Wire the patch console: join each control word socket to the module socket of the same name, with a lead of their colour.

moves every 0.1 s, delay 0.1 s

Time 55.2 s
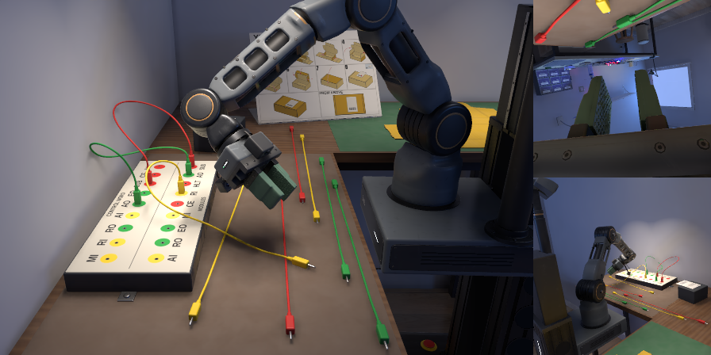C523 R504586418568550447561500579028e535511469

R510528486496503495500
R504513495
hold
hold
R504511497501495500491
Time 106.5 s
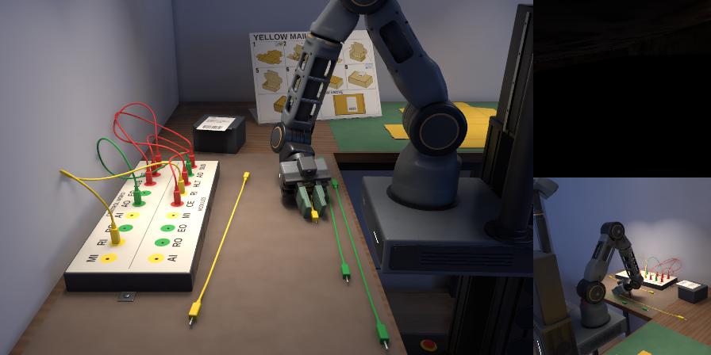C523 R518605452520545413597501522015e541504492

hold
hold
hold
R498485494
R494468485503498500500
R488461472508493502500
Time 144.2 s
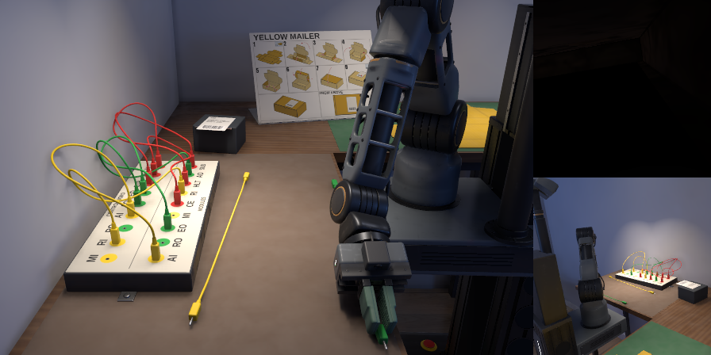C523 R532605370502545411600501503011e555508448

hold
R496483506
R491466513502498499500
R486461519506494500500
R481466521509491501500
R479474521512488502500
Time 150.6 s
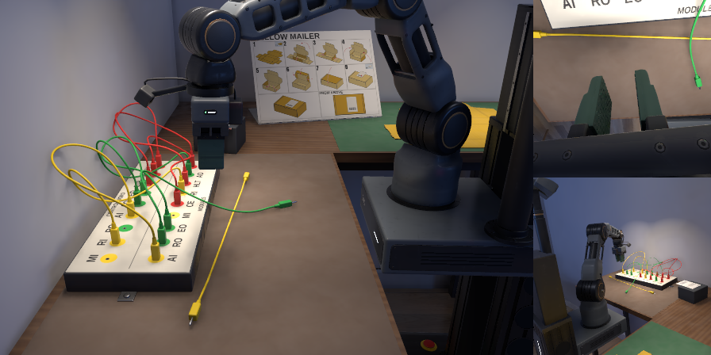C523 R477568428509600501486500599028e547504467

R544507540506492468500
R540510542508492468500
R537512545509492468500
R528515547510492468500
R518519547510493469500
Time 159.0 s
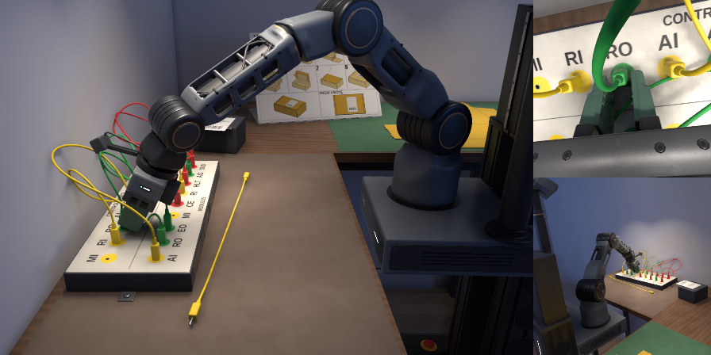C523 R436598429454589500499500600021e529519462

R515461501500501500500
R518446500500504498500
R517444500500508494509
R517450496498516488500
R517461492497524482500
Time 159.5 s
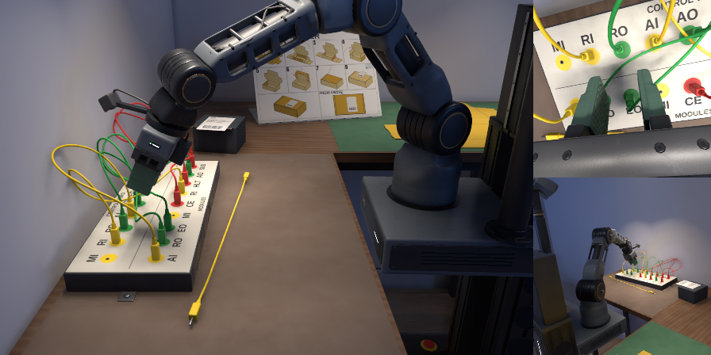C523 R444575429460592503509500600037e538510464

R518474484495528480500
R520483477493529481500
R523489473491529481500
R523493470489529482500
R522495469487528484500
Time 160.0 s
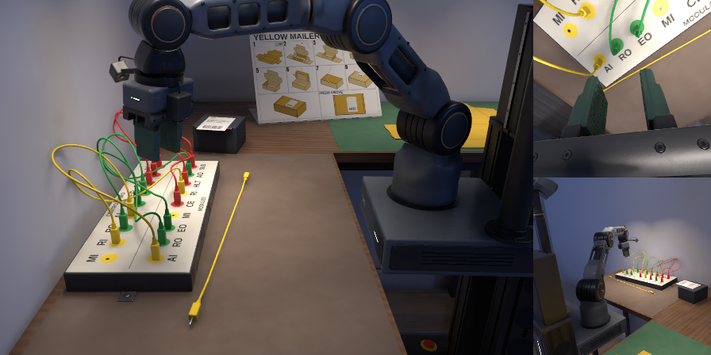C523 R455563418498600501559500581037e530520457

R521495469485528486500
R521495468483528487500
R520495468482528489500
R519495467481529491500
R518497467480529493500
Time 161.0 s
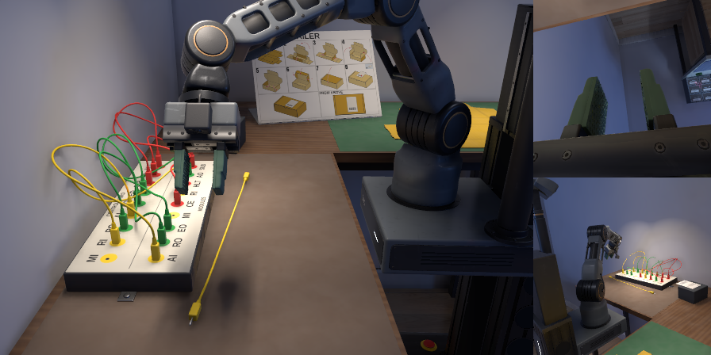C523 R473566387494576435600500492037e545506463

R498524496485522504500
R499519498489518504500
R499516500492515504500
R499514500493511504500
R499515500494510503500
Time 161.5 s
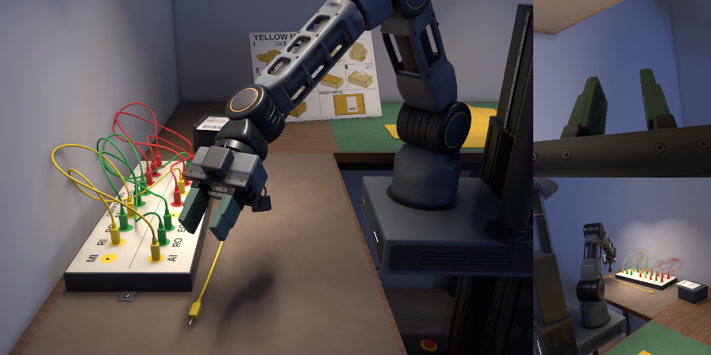C523 R472579384460554426588500453037e550504463

R498518499494509503500
R499522499495508504500
R498526500497506503500
R499527500498504501500
R499517500
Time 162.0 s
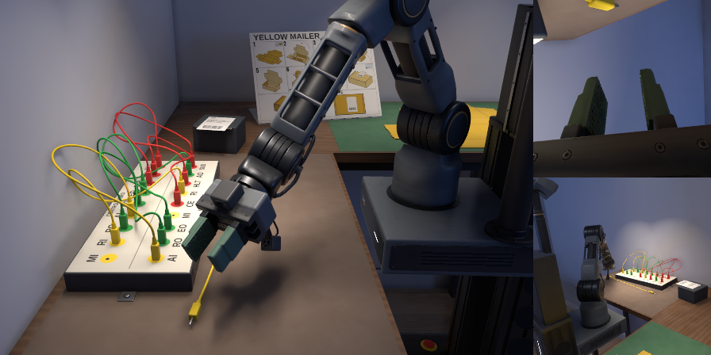C523 R472589384448546428581500441037e547507458

R500505500
hold
hold
R496508497
R492515494500499500500
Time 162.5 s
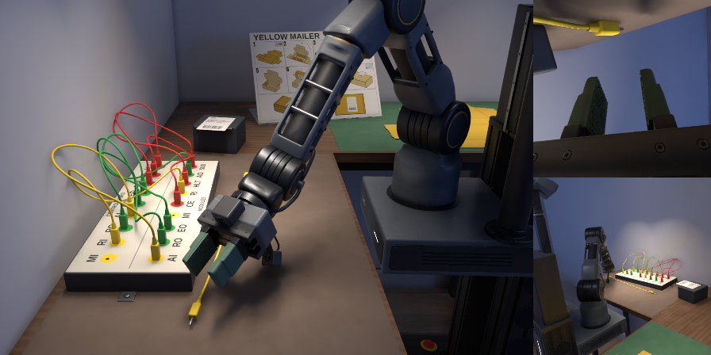C523 R472594384447546429580500440037e544510456

R492520493
R495520495
R497517497
R499514499
R500507500
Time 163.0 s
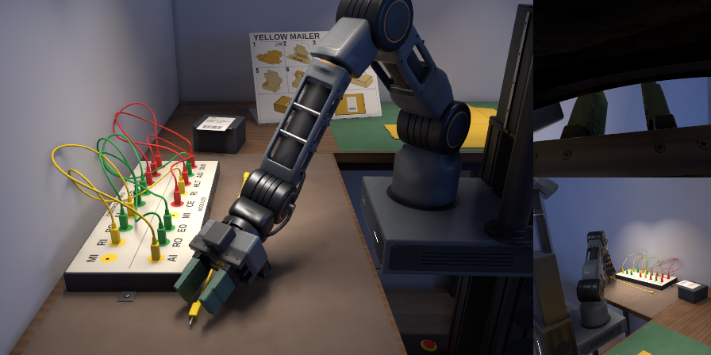C523 R468604381447546428580500441037e538517451

hold
hold
R500500501500500500463
hold
hold
hold
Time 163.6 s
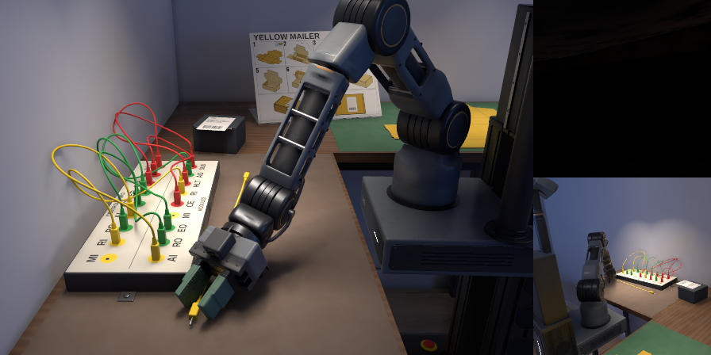C523 R468605382447546428580500441025e538517451

hold
hold
hold
hold
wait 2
R498486500
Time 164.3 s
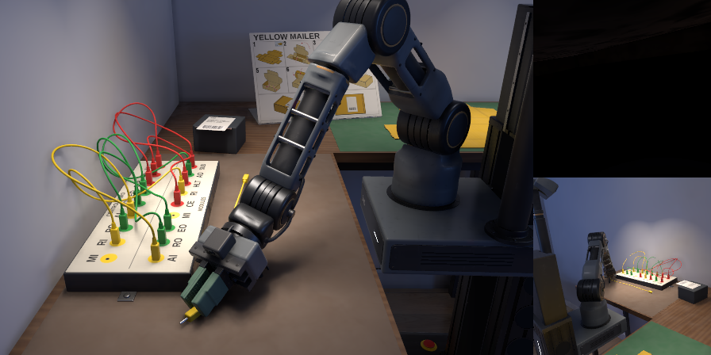C523 R468605382447546428580500441011e538517451

R496470500
R496454501
R497445500500499500500
R500444499501498500500
R503449498502497499500
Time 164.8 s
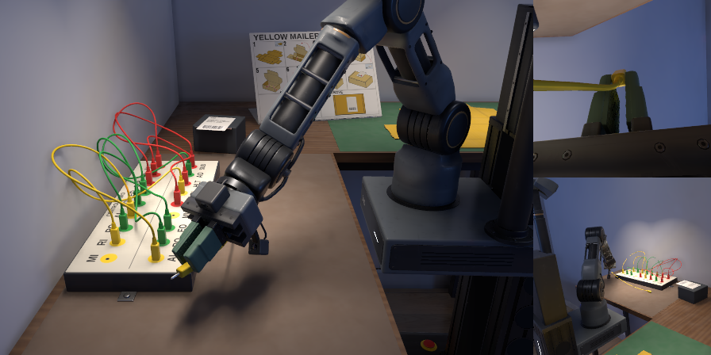C523 R467581381448546428581500442011e547507459

R505459497503495498500
R507469497503494498500
R509473496504493497500
R513474495505492497500
R519473493507489496500
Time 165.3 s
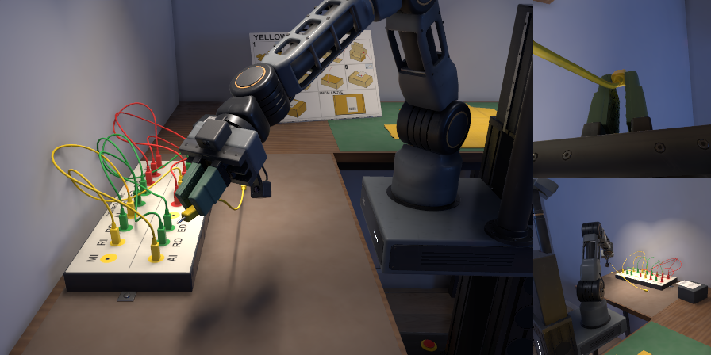C523 R472562379459553426588500452011e554501464

R527472491510485495500
R540474488513481495500
R552477485516478496500
R559487483517477497500
R562497482517476498500
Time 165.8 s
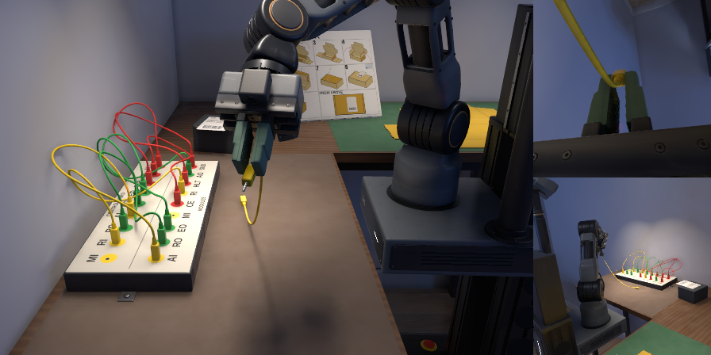C523 R495549372490574433599501487011e560499464

R562505483517476499500
R561511483517476500500
R561514483517476502500
R555516486517476504500
R523515498516476506500
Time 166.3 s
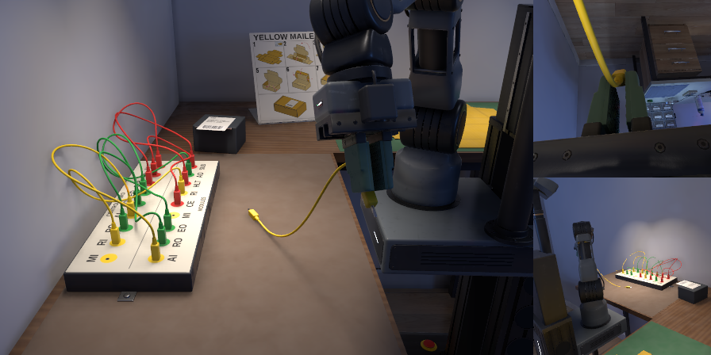C523 R526554363511590458596501528011e564501458

R486514511516476507500
R457509520515476508500
R444503524514476509500
R440500525513476511500
R438499525512476513500
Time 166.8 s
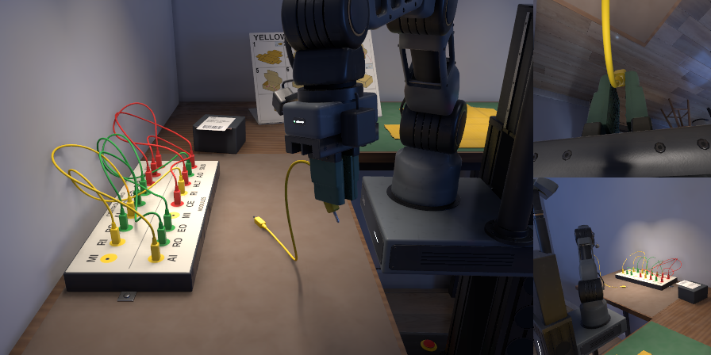C523 R507558373506600494570500571011e554511445

R437499524511477514500
R437499523509477515500
R437500523508476516500
R437501522507476516500
R436504521505476517500
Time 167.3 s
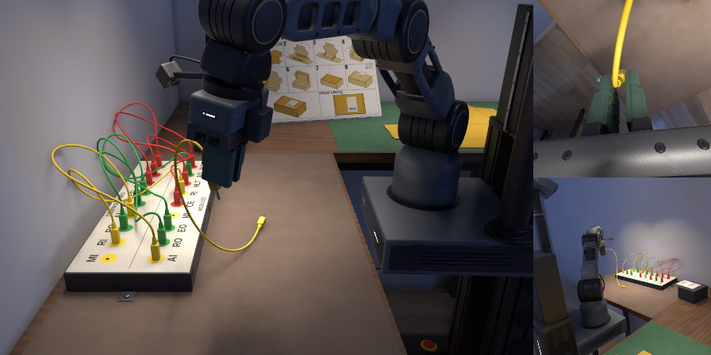C523 R476558385481598508536500593011e544519443

R437507520503478517500
R440512520501482514500
R443519518500485511500
R454533514500491507500
R468547511500496504500
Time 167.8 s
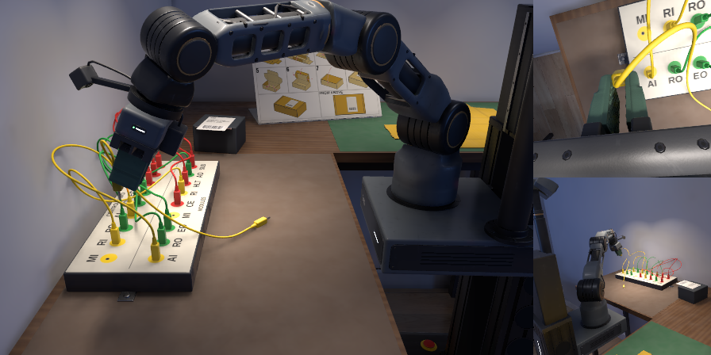C523 R444566396457590501502500600011e534524447

R482555509
R492556510499499501500
R495541514
R495524518
R497509512
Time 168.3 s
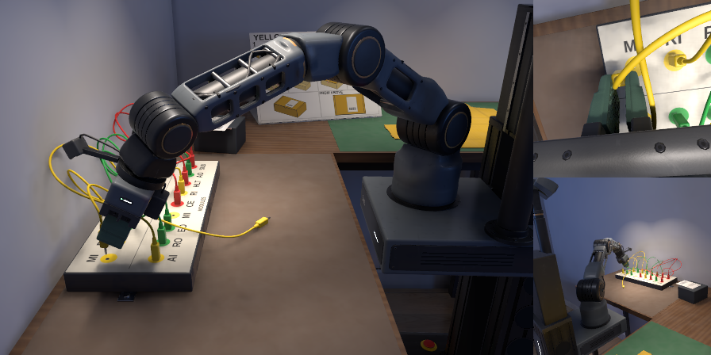C523 R436592404454589500499500600011e528528450

R500503504
R500500500
hold
hold
hold
R499501500
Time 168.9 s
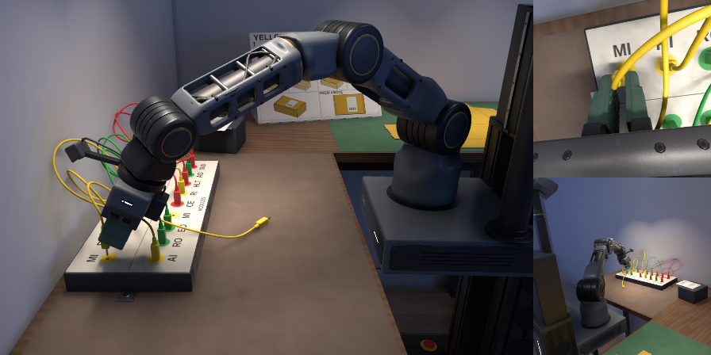C523 R436593405454589500500500600011e528528450

R498502501
R499504501
R500506500
R500509500
R500511500
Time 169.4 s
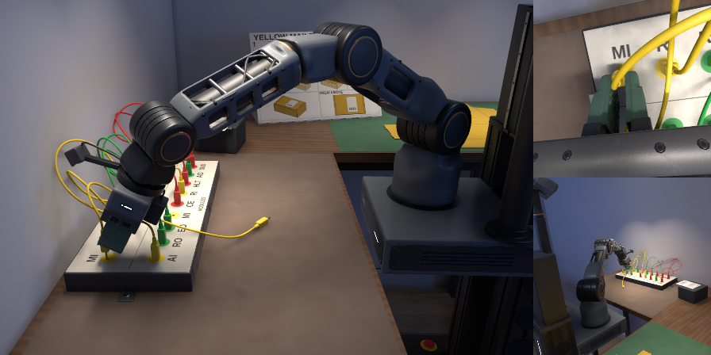C523 R435595405454589500500500600011e527529450

R500516500
R500517500
R499513500
R499510500
R499504500500500498500
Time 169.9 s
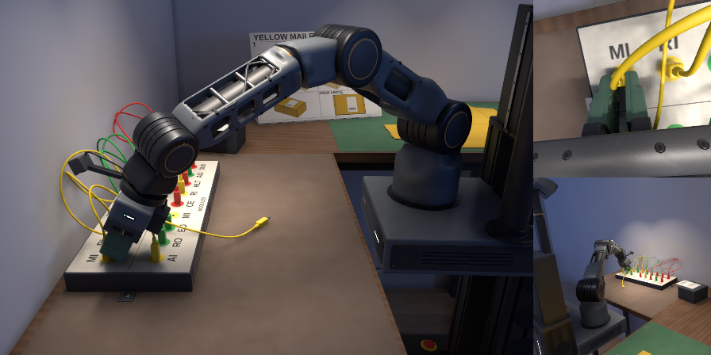C523 R435598405453588500500500600011e527530450

R499499500
R500497500
hold
hold
R500500500
R500503500500500500510
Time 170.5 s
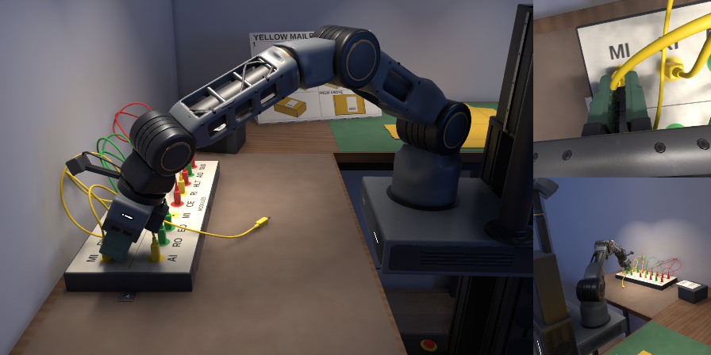C523 R435598405455589500500500600011e527530450

hold
hold
hold
hold
hold
R501497500500500500507
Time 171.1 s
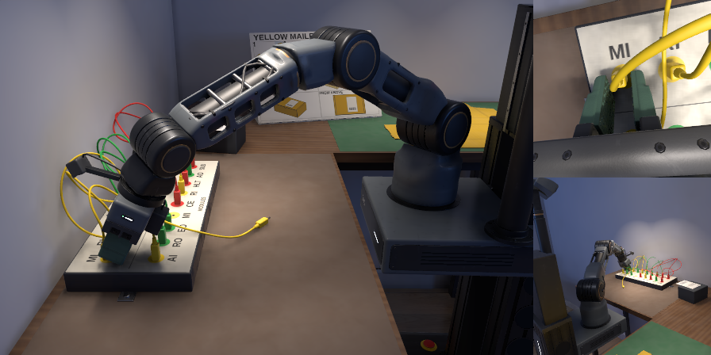C523 R435599405455589500500500600021e527531450

R507482500
R514464501
R518450501500498499500
R519447502500496495500
R520452508502490487500
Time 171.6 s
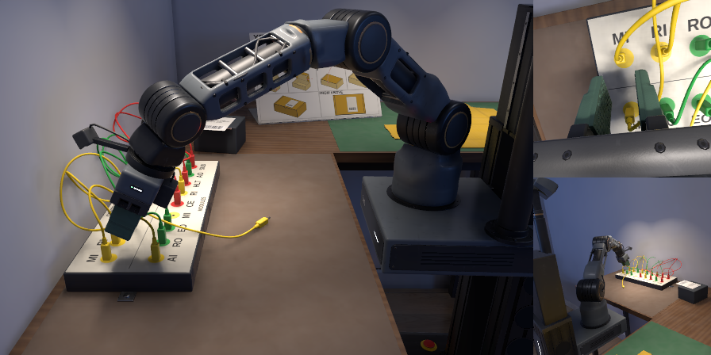C523 R440585405455589499498500600028e532522452

R523460516503483479500
R528472522505480475500
R534481525507479474500
R537488525509479475500
R538491526511479475500
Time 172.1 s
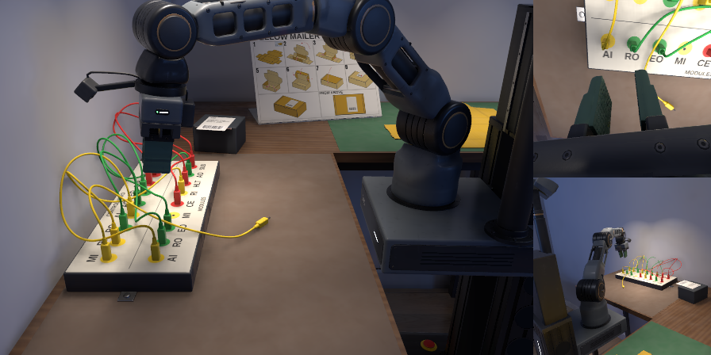C523 R457564415496600499465499594028e533517458

R538492528513479476500
R538494529515479477500
R538499528517479479500
R536506527518479480500
R531516525520479481500
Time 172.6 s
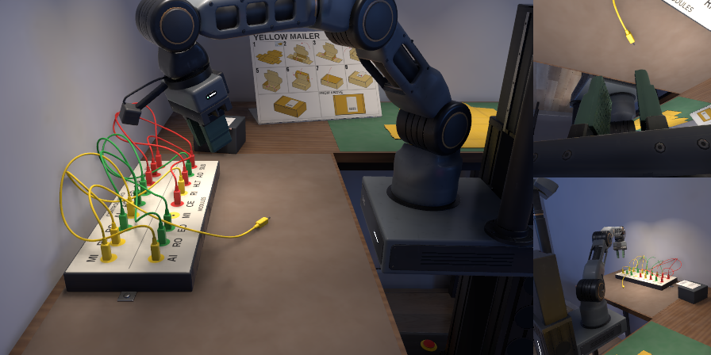C523 R476561428529592526433499575028e535515458

R524526522521479483500
R517533517523479485500
R512536513523480488500
R507542509522482490500
R504544506518484493500
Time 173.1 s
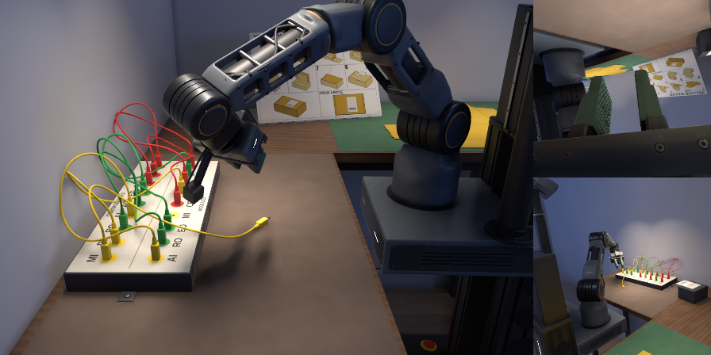C523 R489578440532558575408499540028e536520450

R501540503511490496500
R501530502
R500517501501499500500
hold
hold
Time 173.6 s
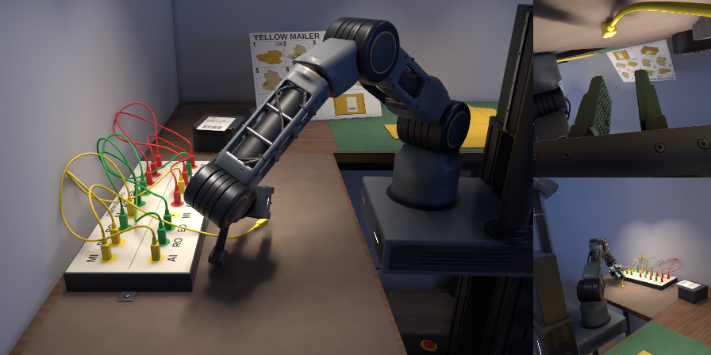C523 R489594441525545586404500528028e533527445

hold
R504507507499503500500
R507514513500505500500
R507518514500505500500
R506520511500505500500
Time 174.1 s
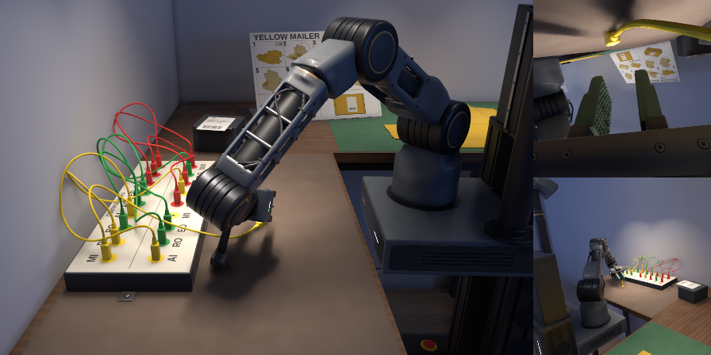C523 R491597444528545585405500531028e533527446

R504518507500504500500
R501515503
R500508501
R500503500
hold
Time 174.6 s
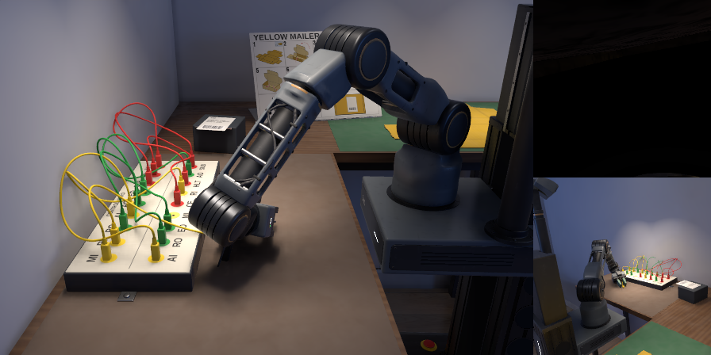C523 R493605447532545583407500536028e530530446

R500501500500500500472
hold
hold
hold
hold
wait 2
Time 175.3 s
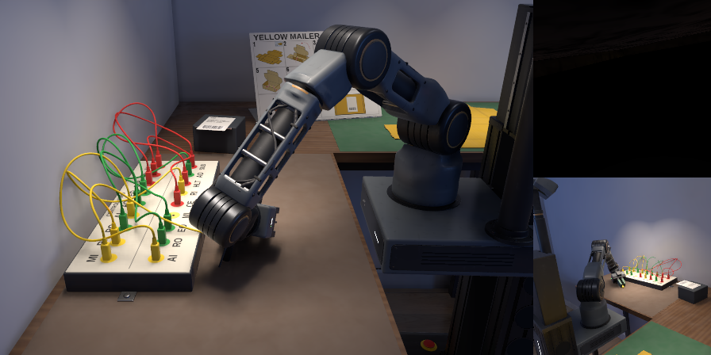C523 R493605447533545583407500537012e530530446

hold
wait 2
R499487501
R499471501498501501500
R500457499493505503500
R500450498488510506500
